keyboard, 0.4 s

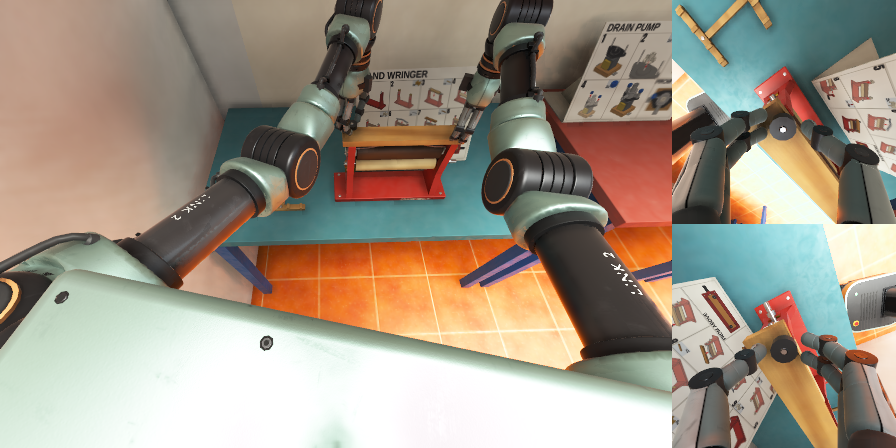R 322 433 520, 0 100 0, -36 0 -93, 37, tips 0 -28 146, 12 26 147, -12 26 147. L 42 433 549, 0 100 0, 59 0 81, 37, tips 0 28 146, 12 -26 147, -12 -26 147. Base. Camera 692, 0 87 48, 100 0 0

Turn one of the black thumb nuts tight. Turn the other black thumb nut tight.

R> w1 x10 thumb 0 5 1 index 0 -4 0 middle 0 -5 0 L> x11 thumb 0 -5 0 index 0 6 0 middle 0 6 0
